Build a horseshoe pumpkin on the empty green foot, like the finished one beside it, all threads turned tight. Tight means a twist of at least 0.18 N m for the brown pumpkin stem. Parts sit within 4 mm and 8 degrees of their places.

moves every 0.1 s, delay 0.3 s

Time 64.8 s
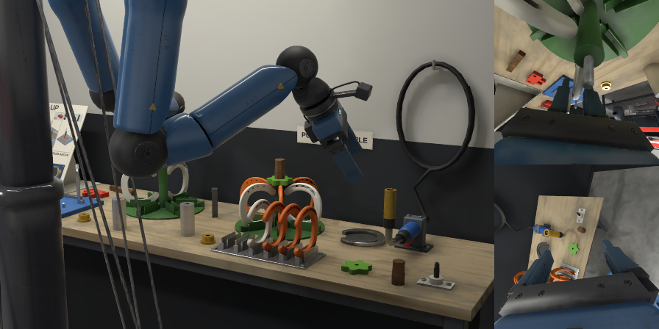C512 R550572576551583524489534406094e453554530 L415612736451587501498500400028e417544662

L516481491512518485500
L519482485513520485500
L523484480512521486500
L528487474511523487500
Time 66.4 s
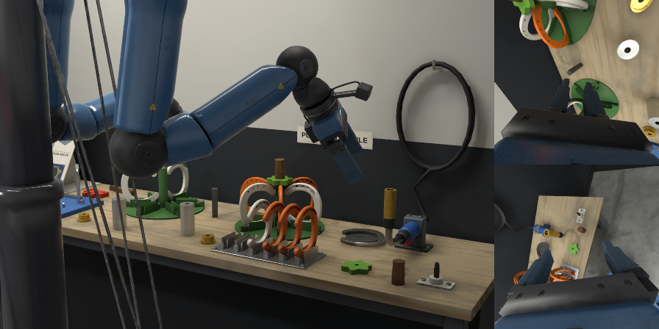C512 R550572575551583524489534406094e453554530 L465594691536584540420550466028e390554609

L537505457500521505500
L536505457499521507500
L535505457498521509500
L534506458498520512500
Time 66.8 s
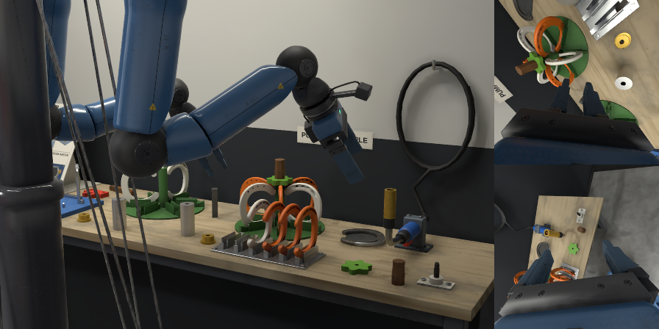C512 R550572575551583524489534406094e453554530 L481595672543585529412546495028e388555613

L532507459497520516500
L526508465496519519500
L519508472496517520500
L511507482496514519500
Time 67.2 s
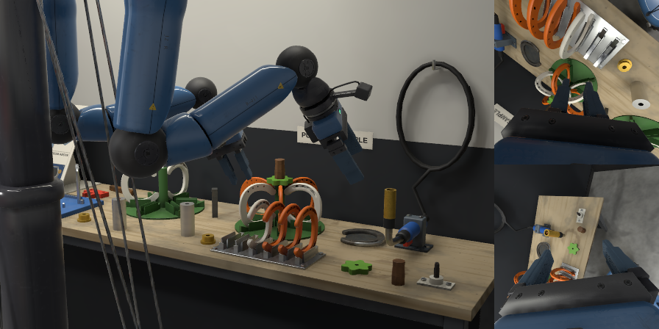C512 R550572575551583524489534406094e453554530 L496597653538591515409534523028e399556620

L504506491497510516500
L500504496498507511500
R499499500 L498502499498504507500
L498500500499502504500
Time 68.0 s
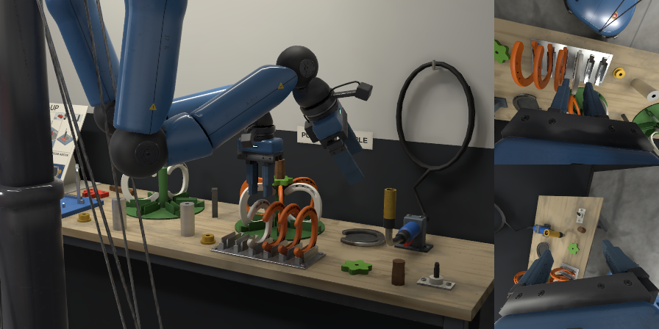C512 R550572575551583524489534406094e453554530 L505602639500600500414500551028e427552625

hold
L499508500
L500517500
L500524500499500501500
L500527500
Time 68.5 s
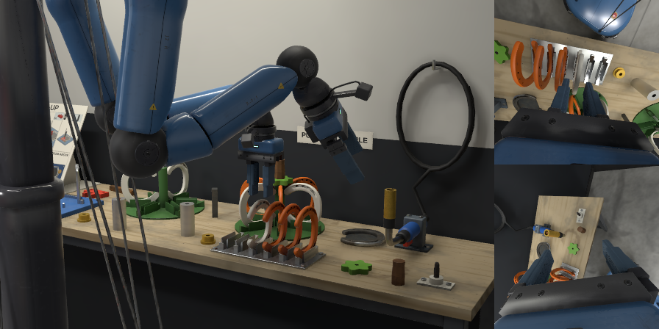C512 R550572575551583524489534406094e453554530 L505602639500600501414500552028e427552625

L500524500
L500518499
L500509499
L499502500
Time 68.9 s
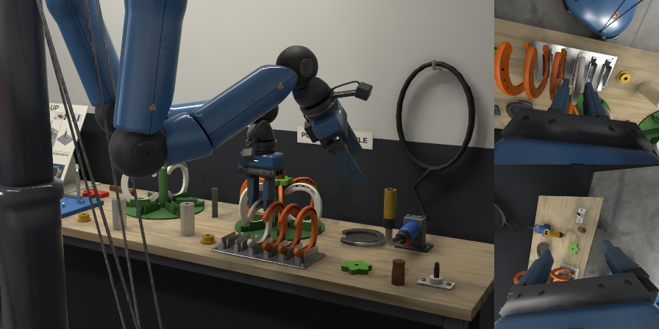C512 R550572575551583524489534406094e453554530 L505612639499600500414499552028e427552626

hold
hold
L500500500500500500472
hold
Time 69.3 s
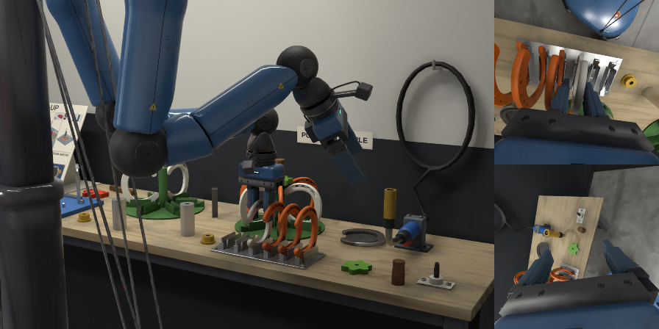C512 R550572575551583524489534406094e453554530 L505617639499600500414499552028e427552626

hold
L500499500
hold
hold
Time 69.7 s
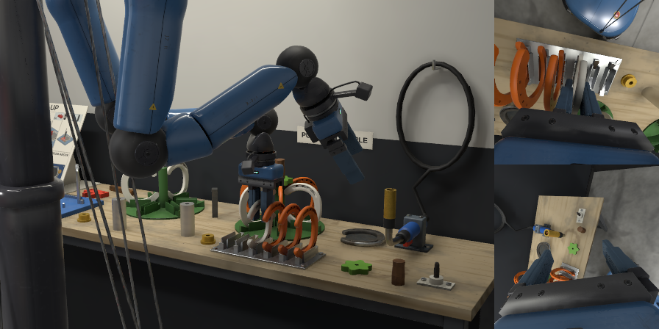C512 R550572575551583524489534406094e453554530 L505617639499600500414499552013e427552626

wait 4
L500498500
hold
hold
hold
L500490499
L500482500501501499500
L500480501502502497500
L499481501503504495500
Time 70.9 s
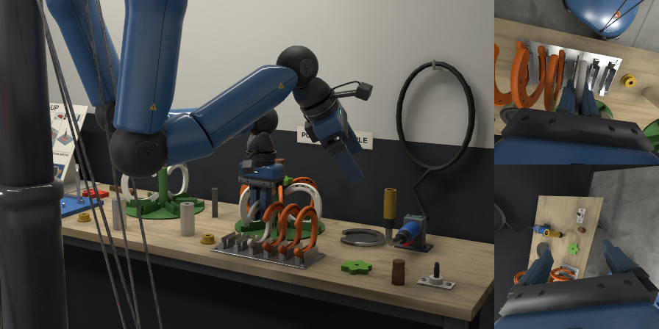C512 R550572576551583524489534406094e453554530 L505617639499600500414499552013e427552626

L497483504505509490500
L493484507508514485500
L486484510510518484500
L478482513511520485500
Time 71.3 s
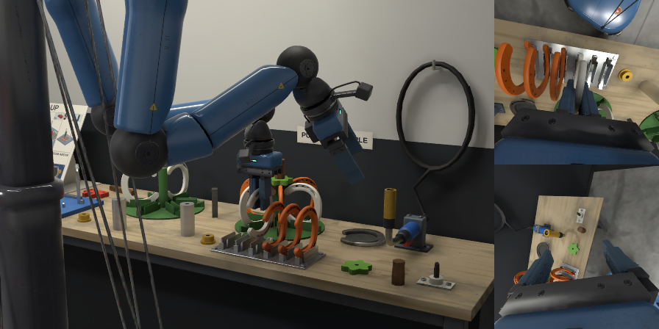C512 R550572575551583524489534406094e453554530 L505609640504600502416502554013e424553625

L472482517511521488500
L467483521512522492500
L465484525514523496500
L464486529515523500500
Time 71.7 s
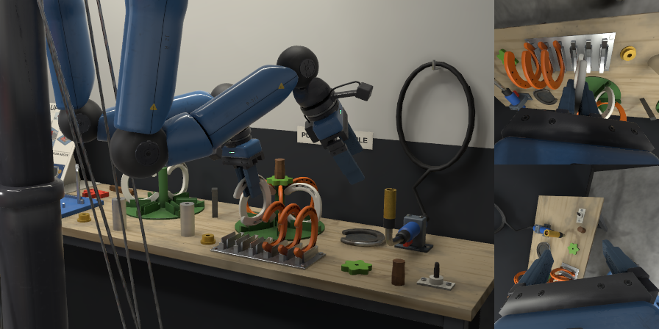C512 R550572575551583524489534406094e453554530 L499602644528595512435510575013e405556622

L466490534516522504500
L469494539517521506500
L471498543517520508500
L473501545517520510500
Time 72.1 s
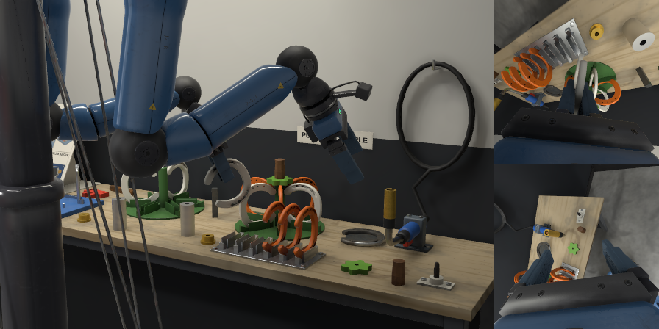C512 R550572576551583524489534406094e453554530 L484595655540590518465497594013e387555615

L475504547516520511500
L477505548515520511500
L477507549513520513500
L477509549511520514500
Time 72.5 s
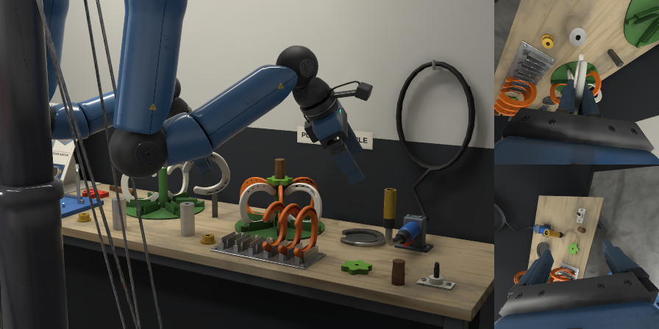C512 R550572575551583524489534406094e453554530 L472594671538589527494474596013e385554609

L478511547508521514500
L478512546505522515500
L479513542501521517500
L481512537496520517500
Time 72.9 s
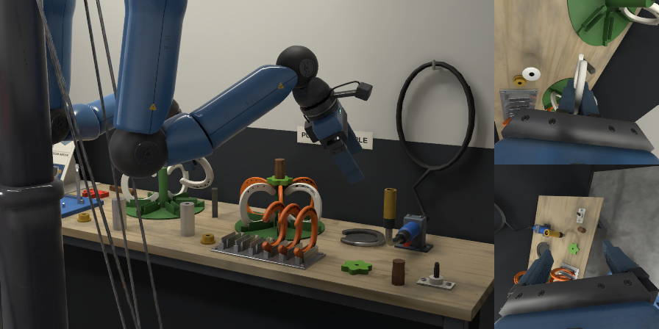C512 R550572575551583524489534406094e453554530 L461597692532588534529457585013e394555611

L484511530492519518500
L486510522490517517500
L490507512490513515500
L494504505492510512500
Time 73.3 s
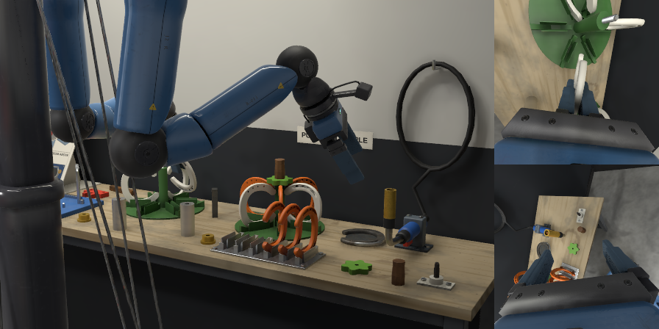C512 R550572575551583524489534406094e453554530 L451604713519594527568467566013e404556626

L497501501495506508500
L498500500497503505500
L499500499498502502500
L500499500499501501500
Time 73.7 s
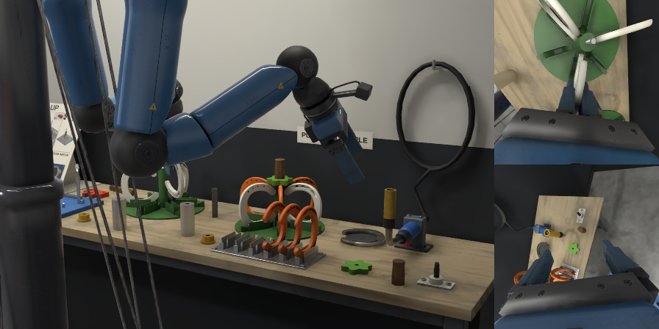C512 R550572576551583524489533406094e453554530 L446608720501599511585494552013e411553641

hold
hold
hold
hold
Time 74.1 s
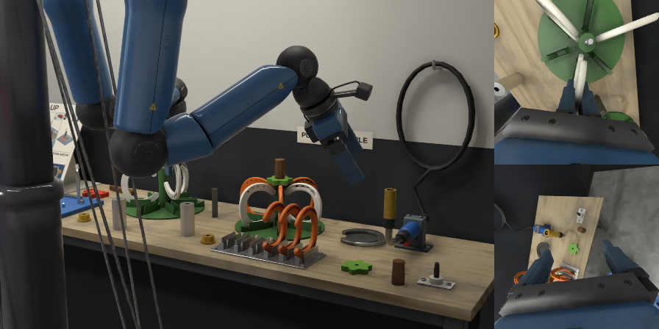C512 R550572575551583524489534406094e453554530 L445608720496600507587500549013e412552644

L499505500
L499512501
L499515502
L499515503
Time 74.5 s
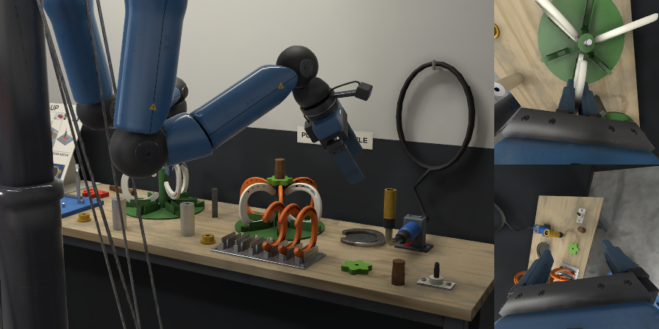C512 R550572576551583524489534406094e453554530 L446608720496600507587500549013e412552644

L499512502
L499507501
L500504500
L500502500
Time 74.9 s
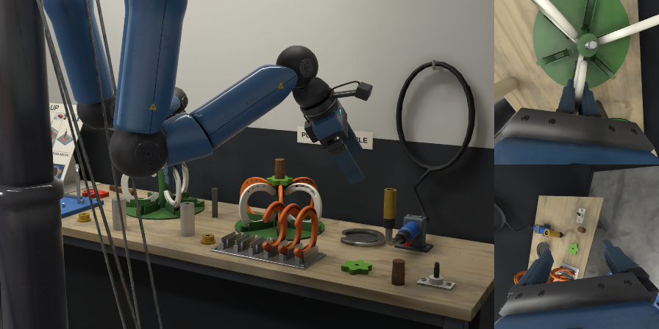C512 R550572576551583524489534406094e453554530 L445616721496600507587500549013e413552645

L500500500500501500500
hold
L499500500500500500500
hold
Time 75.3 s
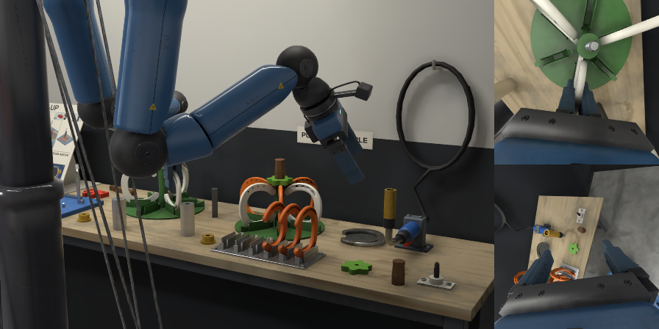C512 R550572575551583524489534406094e453554530 L445617721496600507587500549013e413552645

L500499500
hold
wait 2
L500500500500500500515
hold
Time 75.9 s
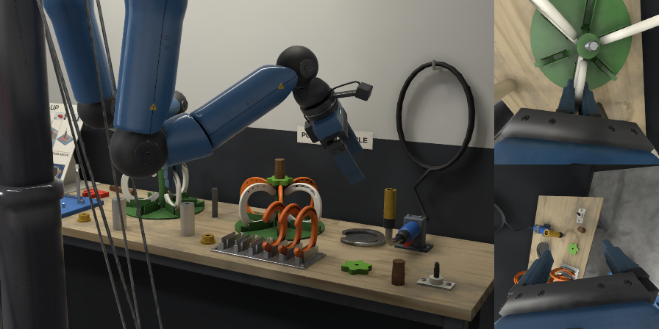C512 R550572575551583524489534406094e453554530 L445617721496600507588500548013e413552645

hold
hold
hold
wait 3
L500491499
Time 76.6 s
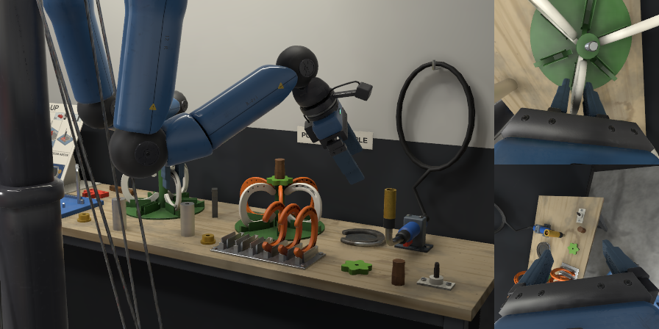C512 R550572575551583524489534406094e453554530 L445617721496600507588500548028e413552645

L500483498
L501478498
L501476498501499498500
L502475497506495493500
L504476493511490488500
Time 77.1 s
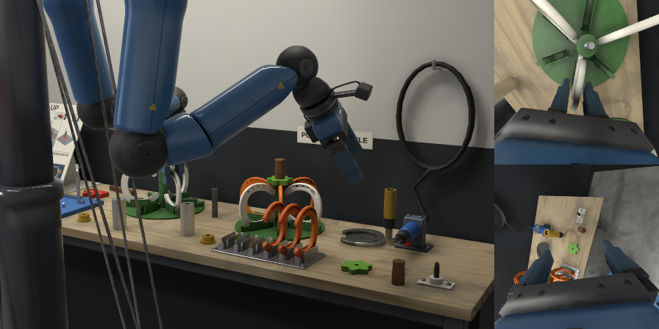C512 R550572575551583524489534406094e453554530 L445615721496600507588500548028e413552645

L509478487513486485500
L516481480512484482500
L522486472510483481500
L527491465506481480500
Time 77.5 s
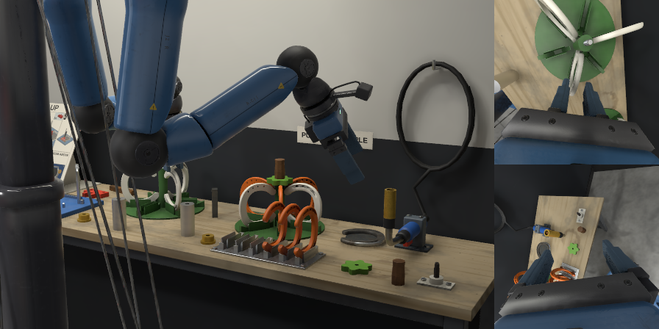C512 R550572576551583524489533406094e453554530 L446603719505599516583487554028e409554638

L531495461501480481500
L533497458496481482500
L533499456492481483500
L533500455489481484500
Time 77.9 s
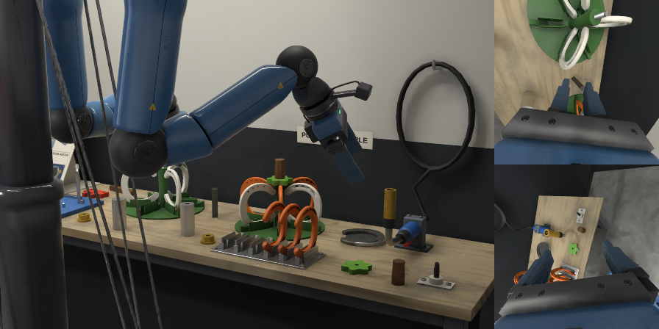C512 R550572575551583524489534406094e453554530 L455596707525591535558458570028e400556619

L534501455487482485500
L534501455485482486500
L534501454484482488500
L534501454483483488500
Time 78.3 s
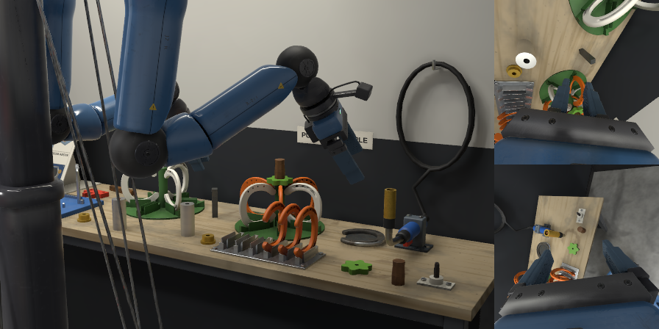C512 R550572575551583524489534406094e453554530 L470596688537586535523455586028e392555612

L534502455483482489500
L534502455483482490500
L534502455484481492500
L533503456486480493500
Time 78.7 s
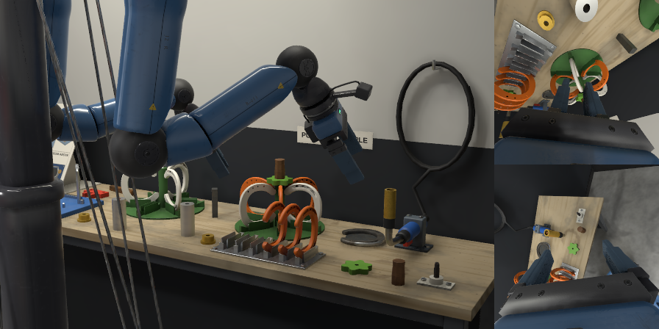C512 R550572575551583524489534406094e453554530 L483596670544585528494472596028e389555614

L532503458489478494500
L531505460492475496500
L526508467496474499500
L520509476501474501500
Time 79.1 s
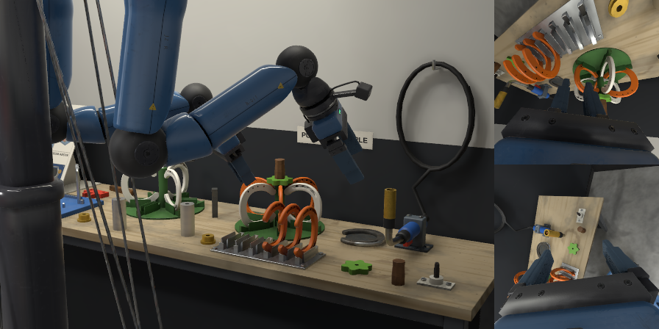C512 R550572575551583524489534406094e453554530 L499597648549584521460501591028e393555619

L513509487504477502500
L507508496504482502500
L502505500503488502500
L500503501502493501500
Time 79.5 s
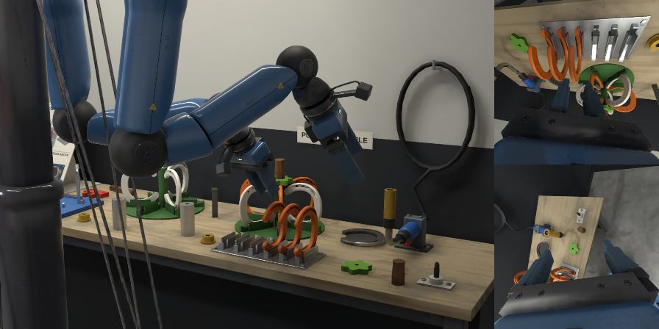C512 R550572575551583524489534406094e453554530 L511600634541584535428506569028e407556620

L499501501501497501500
L499501501501498501500
hold
hold
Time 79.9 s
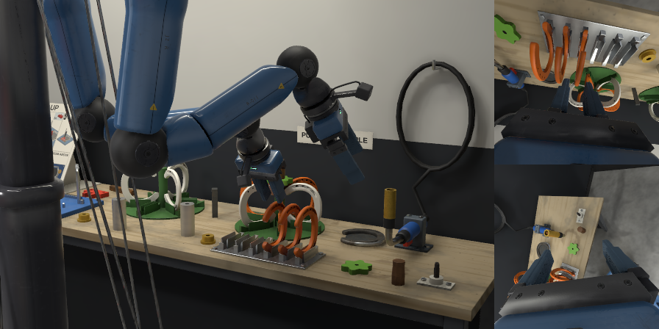C512 R550572575551583524489534406094e453554530 L513603633530583547415501553028e416555618

hold
L503506504
L505514509
L507520512
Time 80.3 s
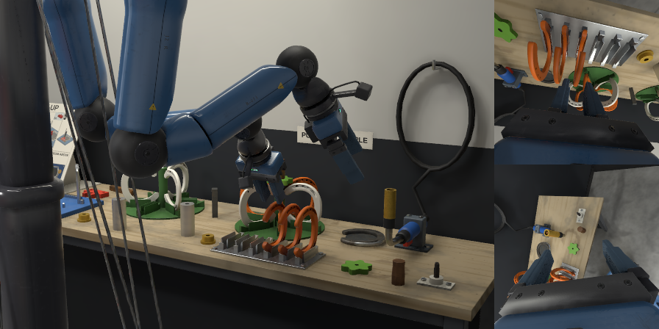C512 R550572575551583524489534406094e453554530 L513603633528583548414500551028e417554618

L508523513
L506521512
L505515509500500500500
L503507505
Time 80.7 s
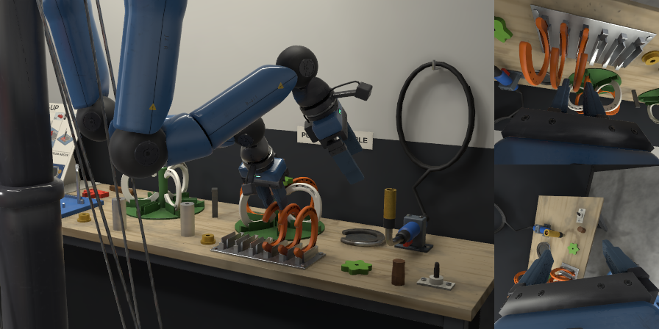C512 R550572575551583524489534406094e453554530 L514607636528583548414500551028e419554619

hold
hold
L499500499500500500472
hold
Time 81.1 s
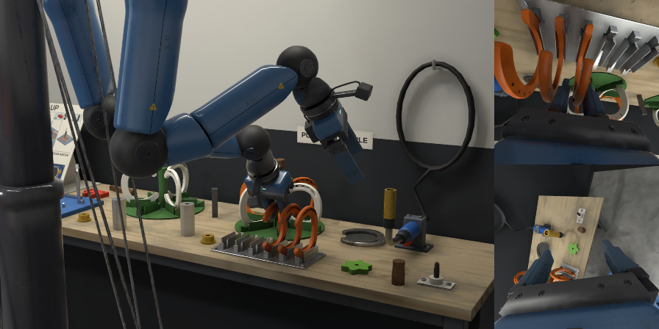C512 R550572575551583524489534406094e453554530 L517615640528583548414499551028e422553619

L500500500
hold
hold
hold
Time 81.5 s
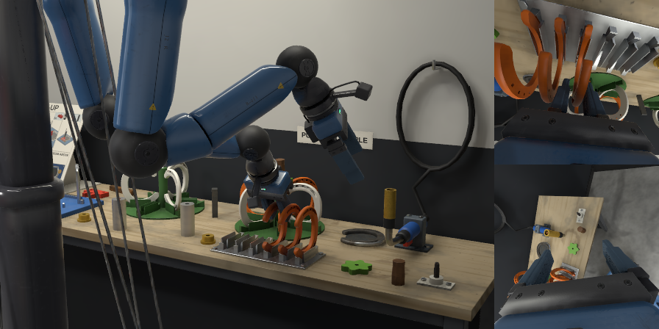C512 R550572575551583524489534406094e453554530 L517615640528583548414499551026e422553619

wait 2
L500491500
L500482500
L500477500497500498500
L498476501494501496500
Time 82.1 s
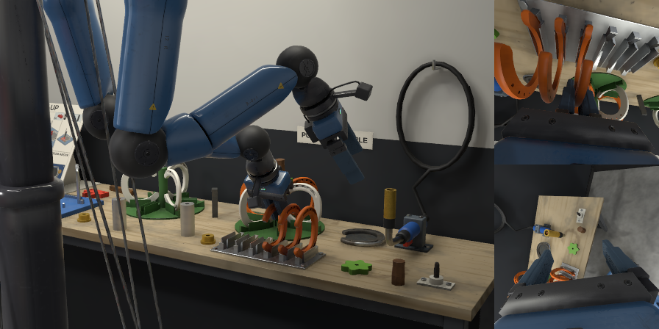C512 R550572575551583524489534406094e453554530 L517615640528583548414499551013e422553619

L493475505490501493500
L487474511487501490500
L479472520488500490500
L472472527489498491500
